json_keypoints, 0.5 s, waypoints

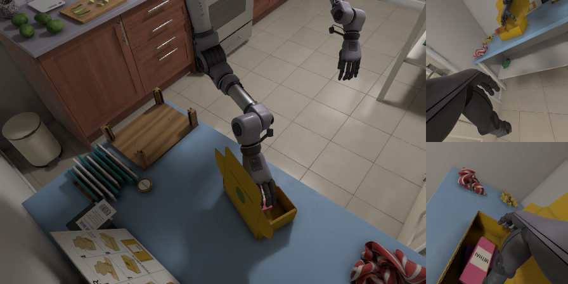R 556 -269 112, 5 -1 -100, 98 -21 5, 96, tips 15 -23 118, 27 116 118, 5 117 119, -17 117 115, -41 108 99. L 271 372 126, 4 -3 -100, -79 62 -5, 68, tips 15 -5 124, 24 -88 126, 5 -88 126, -15 -89 122, -37 -88 109. Base. Camera 926 -610 963, -57 27 -78, 50 87 -6
{"right": {"points": [550.1, -267.7, 231.5, 499.8, -257.0, 108.6, 613.1, -280.9, 114.8], "thumb": [14.8, -22.9, 117.6], "index": [27.1, 115.6, 118.0], "middle": [5.0, 116.7, 118.8], "ring": [-17.2, 116.9, 115.0], "little": [-41.0, 107.9, 99.3]}, "left": {"points": [266.4, 375.7, 245.7, 236.8, 399.1, 123.5, 306.2, 344.6, 128.2], "thumb": [15.1, -4.9, 124.4], "index": [24.3, -88.2, 125.5], "middle": [5.0, -88.4, 125.5], "ring": [-14.5, -88.5, 121.8], "little": [-36.7, -88.2, 109.3]}, "base": [0.0, 0.0, 0.000]}

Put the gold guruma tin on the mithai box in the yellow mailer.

{"right": {"points": [461.7, -258.5, 237.5, 412.9, -274.4, 114.5, 523.3, -239.4, 120.9], "thumb": [14.8, -12.5, 123.3], "index": [25.3, 98.3, 125.3], "middle": [5.0, 98.8, 125.2], "ring": [-15.5, 99.5, 121.9], "little": [-37.7, 94.3, 106.7]}, "left": {"points": [266.1, 375.6, 245.7, 236.4, 399.1, 123.5, 305.9, 344.6, 128.2], "thumb": [15.1, -4.6, 124.4], "index": [24.2, -88.4, 125.5], "middle": [5.0, -88.5, 125.6], "ring": [-14.4, -88.7, 121.8], "little": [-36.5, -88.2, 109.3]}, "base": [0.1, 0.1, 0.000]}
